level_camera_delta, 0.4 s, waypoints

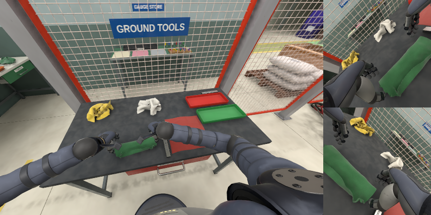R -46 568 328, 0 100 0, -44 0 90, 52, tips 15 13 124, 21 81 125, 4 80 125, -13 81 121, -27 83 109. L -258 568 272, 0 100 0, 3 0 -100, 52, tips 15 -13 124, 21 -80 125, 4 -80 125, -12 -81 122, -28 -83 109. Base. Head -15 45. Camera 1478, 0 71 71, 100 0 0

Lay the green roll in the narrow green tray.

R499504500500502500499t500502500i500500500m500499500r500499500l500499500 L502503502500498500499t500498500i500500500m500501500r500501500l500502500 B500500500 E500500
